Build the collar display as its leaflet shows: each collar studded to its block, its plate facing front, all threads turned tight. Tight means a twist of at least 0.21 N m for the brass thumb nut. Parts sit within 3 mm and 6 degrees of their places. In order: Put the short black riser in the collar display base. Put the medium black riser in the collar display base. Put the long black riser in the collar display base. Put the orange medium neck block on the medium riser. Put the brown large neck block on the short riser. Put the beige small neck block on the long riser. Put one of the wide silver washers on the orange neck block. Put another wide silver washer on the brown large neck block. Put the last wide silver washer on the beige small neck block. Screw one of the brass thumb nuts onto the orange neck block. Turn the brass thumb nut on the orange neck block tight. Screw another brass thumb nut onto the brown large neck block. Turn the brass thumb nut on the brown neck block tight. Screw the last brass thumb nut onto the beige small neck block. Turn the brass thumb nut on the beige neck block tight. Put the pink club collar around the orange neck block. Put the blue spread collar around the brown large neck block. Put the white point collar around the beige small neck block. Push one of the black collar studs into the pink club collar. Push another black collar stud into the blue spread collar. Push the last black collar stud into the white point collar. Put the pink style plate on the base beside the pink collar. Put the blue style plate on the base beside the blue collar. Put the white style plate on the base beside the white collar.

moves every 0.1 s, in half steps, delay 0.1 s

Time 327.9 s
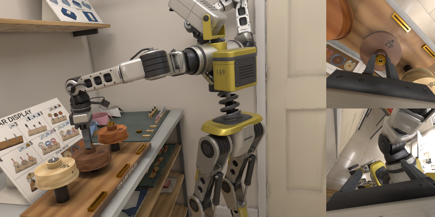C514 R577514597561564455524430433110e610452614 L427578464500600500505500400028e496511446

L500500500500610500500
L500500500500610500500
L500500500500610500500e498506500
L500500500500610500500
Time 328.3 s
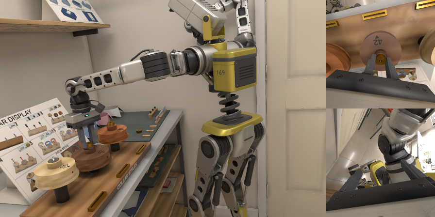C514 R577514597562564455524430433110e610452614 L427578464500600500430500429028e496512446

L500500500500610500500
L500500500500610500500e502510498
L500500500500610500500
L500500500500610500500
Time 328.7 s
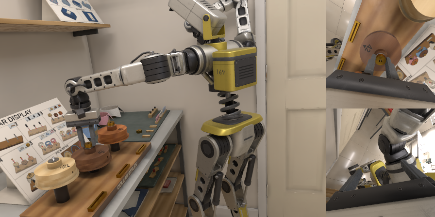C514 R577513597561565455524430433110e610452614 L427578464500600500400500505028e496514445

L500500500500610500500
L500500500500610500500e500506500
L500500500500610500500
L500500500500610500500
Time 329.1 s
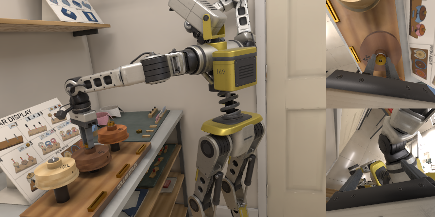C514 R577514597562564455524430433110e610452614 L427578464500600500436500577028e496514445

L500500500500610500500
L500500500500604500500e500506500
L500500500500564500500
L500500500500522500500
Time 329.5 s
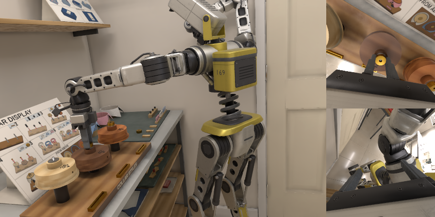C514 R577514597562564455524430433110e610452614 L427578464500600500508500600028e496514445

hold
hold
L500500500500500500511
hold
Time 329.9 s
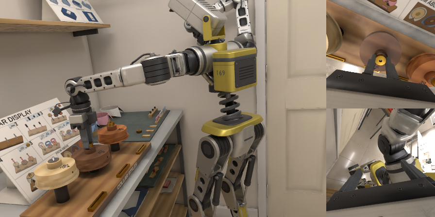C514 R577514597561564455524430433110e611452614 L427578464500600500512500599028e496515445

hold
hold
L500500500500492500500
L500500500500454500500
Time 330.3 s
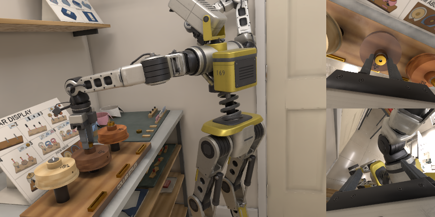C514 R577514597561564455524430433110e611452614 L427578464500600500512500599039e496515445

L500500500500412500500
L500500500500394500500e500500500
Re498494502 L500500500500390500500
L500500500500390500500e500498500
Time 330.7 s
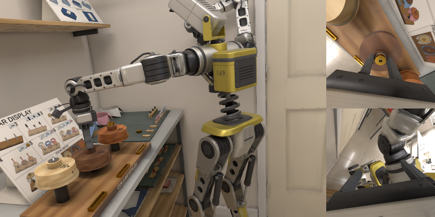C514 R577514597561564455524430433110e611453614 L427578464500600500449500586039e496514445

L500502500500390500500
L500500500500390500500e500500500
L500498500500390500500
L500500500500390500500e498502500
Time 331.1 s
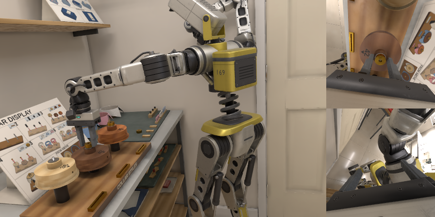C514 R577514597561564455524430433110e610452614 L427578464500600500402500520039e496513445

L500500500500390500500
L500500500500390500500
L502500500500390500500
L500500500500390500500e502496500
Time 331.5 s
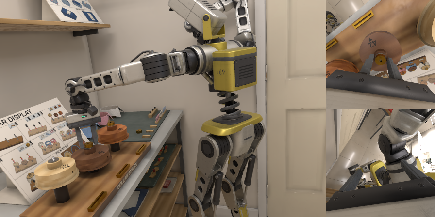C514 R577514597561564455524430433110e610452614 L427578464500600500420500441039e496513445

L500500500500390500500
L500500500500390500500
L500500500500390500500e500500500
L500500500500390500500
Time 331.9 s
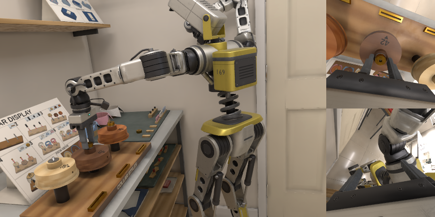C514 R577514597562564455524430433110e610452614 L427578464500600500490500400039e496511446

L500500500500390500500
L500500500500390500500
L500500500502390500500e500496500
L500500500502390500500
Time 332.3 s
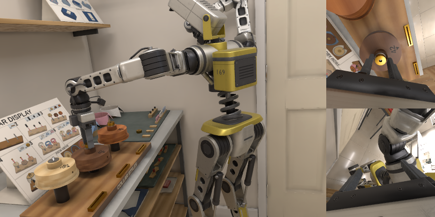C514 R577514597561564455524430433110e610452614 L427578464500600500567500426039e496510446

L500500500500390500500
L500500500498390500500e496494502
L500500500500390500500
L500500500500390500500
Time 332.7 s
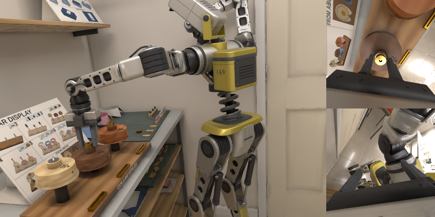C514 R577514597562564455524430433110e610452614 L427578464500600500600500501039e495509446

L500500500500390500500e502494500
L500500502500390500500
L500500500500398500500
L500500500500436500500
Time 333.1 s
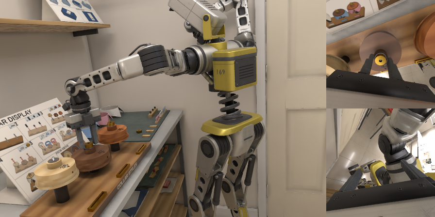C514 R577514597561565455524430433110e610452614 L427578464500600500567500574039e495507446

hold
hold
L500500500500500500462
hold
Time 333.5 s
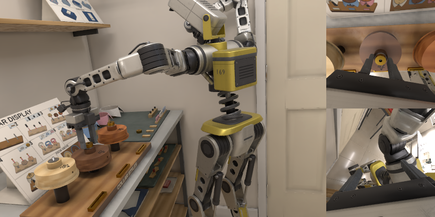C514 R577514597561564455524430433110e610452614 L427578464500600500552500585039e495506447

hold
hold
L500500500500508500500
L500500500500546500500
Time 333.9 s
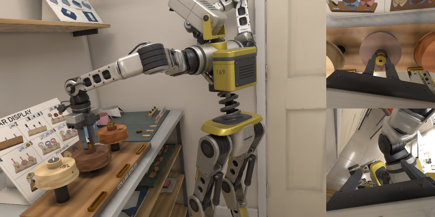C514 R577514597561564455524430433110e610452614 L427578464500600500553500585027e495506447

L500500500500588500500e502512498
L500500500500606500500
L500500500500610500500
L500500500500610500500e500512498
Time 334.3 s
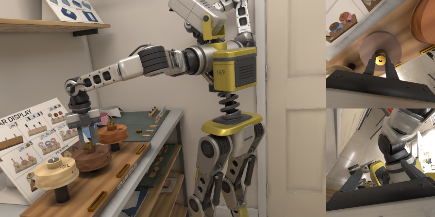C514 R577514597562564455524430433110e610452614 L427578464500600500593500536026e495508446

L500500500500610500500
L500500500500610500500
L500500500500610500500
L500500500500610500500e504510498
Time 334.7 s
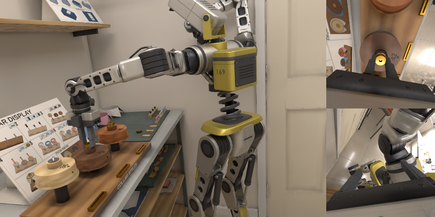C514 R577514597561564455524430433110e610452614 L427578464500600500589500455026e495509446

L500500500500612500500
L500500500500612500500
L500500500500610500500e498506500
L500500500500610500500
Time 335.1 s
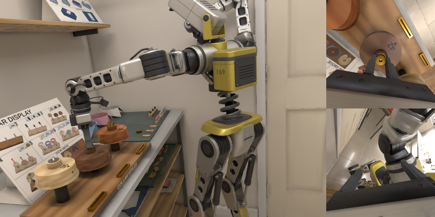C514 R577514597561564455524430433110e610452614 L427578464500600500526500403026e496511446

L500500500500610500500
L500500500500610500500e498508500
L500500500500610500500
L500500500500610500500
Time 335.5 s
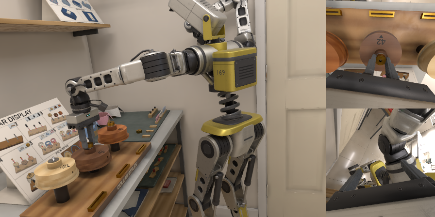C514 R577514597562564455524430433110e610452614 L427578464500600500446500416026e496512446

L500500500500610500500e498504500
L500500500500610500500
L500500500500610500500
L500500500500610500500e498506500
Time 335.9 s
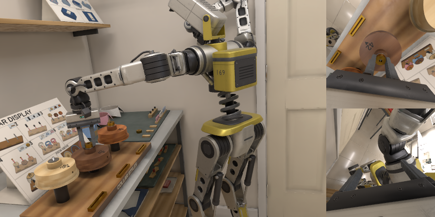C514 R577514597561564455524430433110e610452614 L427578464500600500401500484026e496513445

L500500500500610500500
L500500500500610500500
L500500500500610500500e498506500
L500500500500610500500
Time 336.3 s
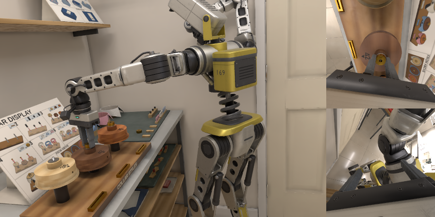C514 R577514597562564455524430433110e610452614 L427578464500600500422500563026e496513445

L500500500500610500500
L500500500500610500500e498504500
L500500500500604500500
L500500500500564500500
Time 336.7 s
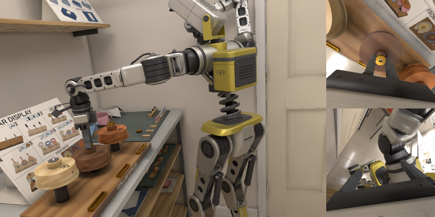C514 R577514597561564455524430433110e610452614 L427579464500600500493500600026e496515445

L500500500500522500500
hold
hold
L500500500500500500512
hold
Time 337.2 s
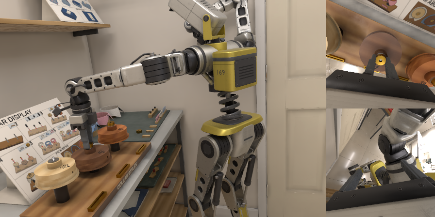C514 R577514597561564455524430433110e610452614 L427579464500600500512500599026e496515445

hold
hold
L500500500500492500500
L500500500500454500500
